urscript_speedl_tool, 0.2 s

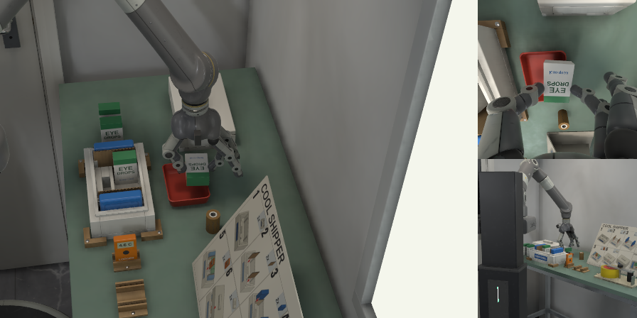R -40 1315 1359, 3 100 0, 99 -3 11, 49, tips 0 -37 176, 30 94 177, 0 35 178, -30 95 176. Base. Camera 1394, 3 69 72, 100 -4 0

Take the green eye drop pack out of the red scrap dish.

speedl(in_tool([0.003, 0.140, 0.003, 0.00, 0.00, 0.00]), a=5)
rq_move(198)
set_thumb([0.000, 0.000, 0.000])
set_index([0.000, 0.000, 0.000])
set_middle([0.000, 0.000, 0.000])
set_ring([0.000, 0.000, 0.000])
set_base([0.000, 0.000, 0.00])
